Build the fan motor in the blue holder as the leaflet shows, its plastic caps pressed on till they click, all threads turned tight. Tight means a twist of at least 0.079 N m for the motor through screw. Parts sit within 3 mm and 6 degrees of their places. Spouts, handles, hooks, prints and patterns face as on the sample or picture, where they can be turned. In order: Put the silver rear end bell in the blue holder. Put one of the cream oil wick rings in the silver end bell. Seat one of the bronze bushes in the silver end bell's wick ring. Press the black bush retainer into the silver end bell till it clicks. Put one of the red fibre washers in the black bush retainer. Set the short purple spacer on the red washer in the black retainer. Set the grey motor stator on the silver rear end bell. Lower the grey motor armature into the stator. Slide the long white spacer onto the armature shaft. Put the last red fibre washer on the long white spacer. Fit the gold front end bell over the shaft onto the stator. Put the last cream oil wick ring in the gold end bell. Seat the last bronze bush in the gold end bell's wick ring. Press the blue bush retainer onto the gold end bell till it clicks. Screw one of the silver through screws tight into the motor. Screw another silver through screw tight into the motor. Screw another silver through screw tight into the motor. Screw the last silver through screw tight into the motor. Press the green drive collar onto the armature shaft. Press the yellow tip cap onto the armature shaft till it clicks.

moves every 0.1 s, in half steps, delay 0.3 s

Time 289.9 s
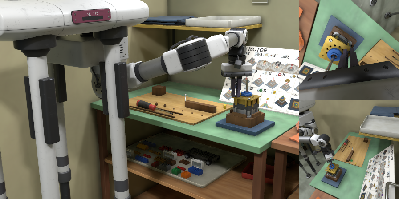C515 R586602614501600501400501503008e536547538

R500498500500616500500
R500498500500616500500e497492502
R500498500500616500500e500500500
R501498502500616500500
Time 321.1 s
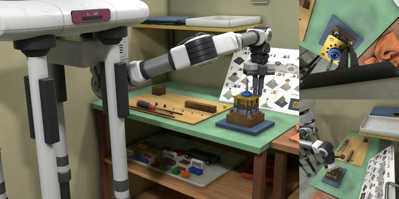C515 R607602615500600500600500501008e543546552

R500502500500462500500
R500500500499416498500
R500500500500390500500
R499500498500384500500
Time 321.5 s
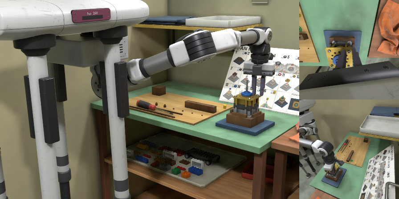C515 R608602615500600501588500452018e542544552

R500500500500384500500
R500500500502384499500
R500500500500384500500
R500500500500384500500
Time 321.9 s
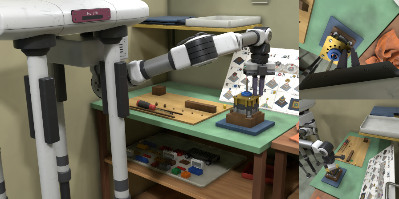C515 R608602615500600500599500516012e543547551

R500500500500384500500
R500500500502386499500
R502500499502386499500
R500500500500384500500
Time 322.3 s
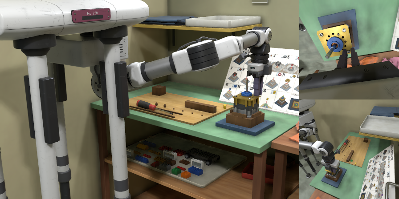C515 R608602615500600500549500587012e544552550

R500500500499384498500
R500500500500384500500
R500500500500384500500
R500502500500384500500
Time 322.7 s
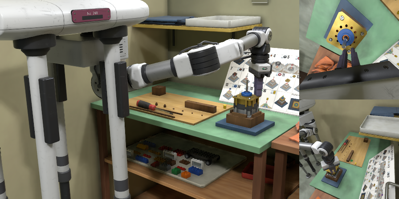C515 R608602615500600500472500596012e545555550

R498500501502384499500
R500500500502384499500
R500500500500386500500
R500502500500386500500
